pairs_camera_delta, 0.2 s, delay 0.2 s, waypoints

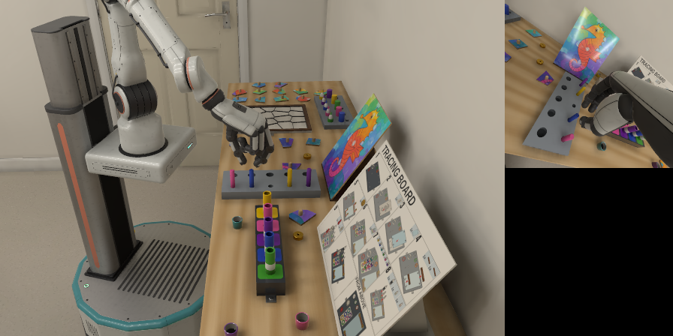R -6 -27 1279, 7 86 50, 99 1 -15, 20, tips 21 46 177, 34 87 178, 9 87 178, -14 57 94, -30 56 84. Base. Camera 766, -2 -86 -52

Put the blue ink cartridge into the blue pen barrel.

position x=-1 y=+4 z=+15 rotation rx=+0.7 ry=-0.2 rz=+0.0 grip=+1 index index_x=+0 index_y=-1 index_z=+0 middle middle_x=+0 middle_y=+0 middle_z=+0 ring ring_x=+0 ring_y=+0 ring_z=-1 little little_x=+0 little_y=+0 little_z=+0 | base forward=-1 left=+1 turn_left=+0.0
